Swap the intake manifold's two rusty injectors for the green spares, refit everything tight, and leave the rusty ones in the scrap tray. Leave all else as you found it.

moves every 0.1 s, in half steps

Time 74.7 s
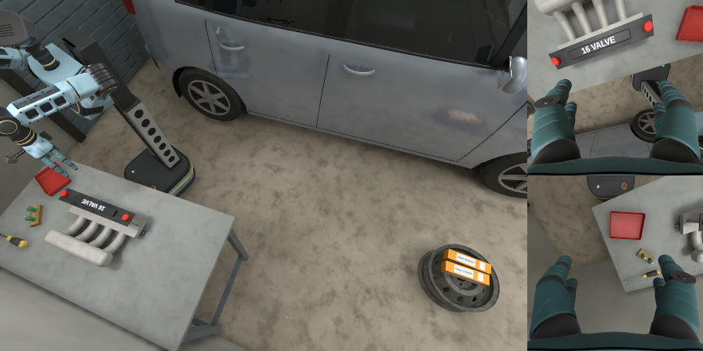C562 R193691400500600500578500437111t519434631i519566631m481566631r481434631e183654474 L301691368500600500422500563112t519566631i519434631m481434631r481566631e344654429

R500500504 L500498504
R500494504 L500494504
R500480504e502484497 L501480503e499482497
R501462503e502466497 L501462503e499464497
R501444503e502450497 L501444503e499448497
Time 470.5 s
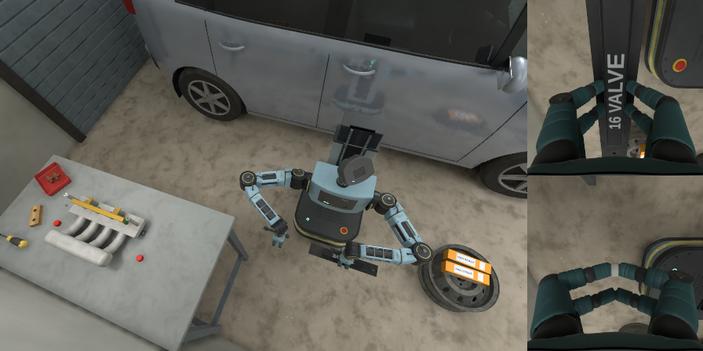C562 R498876343500600500534500594002t519491609i519509608m481506608r481494608e457816407 L584871314500600500533500594023t518520630i519480630m481480630r481520630e660822310

R499446502e500446500 L500446500e500448500
R500444500e501446498 L500444500e498446499
R500448500e499450497 L501448503e500450500
R502448501e499450497 L501448503e500450500
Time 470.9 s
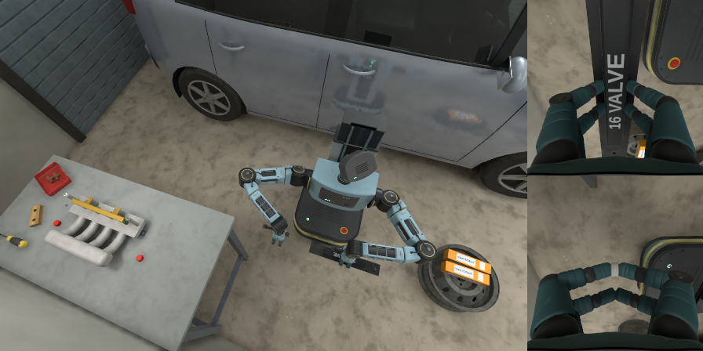C562 R498867343500600500534500594002t519491609i519509608m481506608r481494608e457807408 L584862313500600500533500594023t518520630i519480630m481480630r481520630e660813310

R502446501e501446498 L502446501e499446497
R502446501e501446498 L502444501e500446500
R502448501e501450498 L502448501e500450500
R500454500e500454500 L500454500e498454499
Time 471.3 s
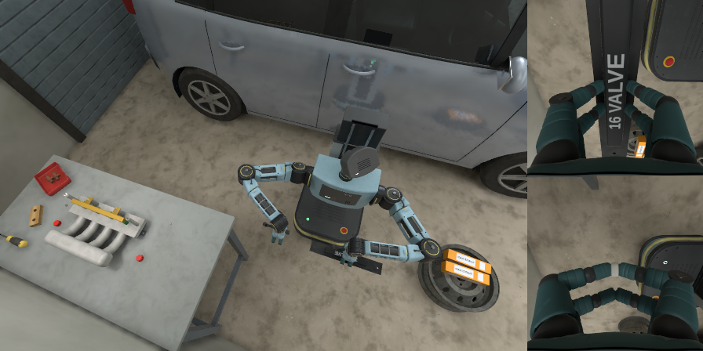C562 R498858343500600500534500594002t519491609i519509608m481506608r481494608e457798407 L584853314500600500533500594023t518520630i519480630m481480630r481520630e660804310

R500454500e500456500 L500454500e498456499
R500458500e498460499 L500458500e498460499
R502454501e498454499 L502452501e500454500
R501446503e500446500 L502444501e500446500
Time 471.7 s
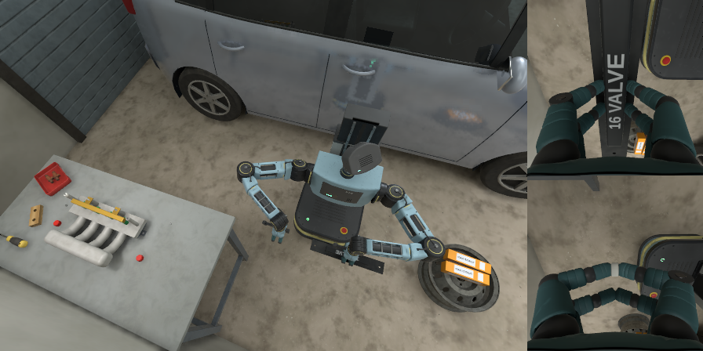C562 R498851343500600500534500594002t519491609i519509608m481506608r481494608e457791407 L584846313500600500533500594023t518520630i519480630m481480630r481520630e660797310

R501444503e500446500 L501442503e500446500
R502446501e501448498 L501446503e498446499
R502452501e499452497 L502450501e498452499
R500448500e499448497 L500448500e500450500
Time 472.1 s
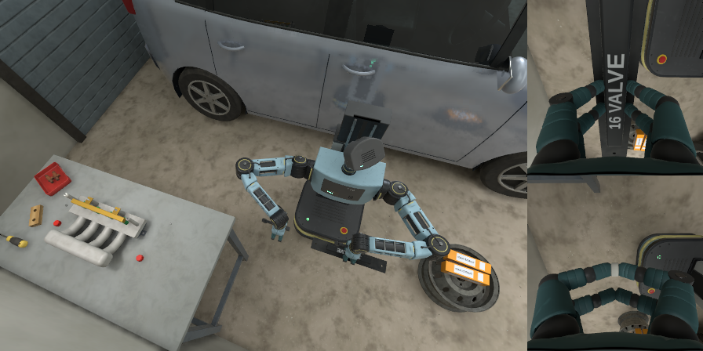C562 R498842343500600500534500594002t519491609i519509608m481506608r481494608e457782408 L584837314500600500533500594023t518520630i519480630m481480630r481520630e660788310

R500442500e500444500 L500442500e500446500
R502448501e500450500 L502450501e500450500
R502456501e501456498 L502456501e498456499
R502460501e499460497 L502460501e500460500
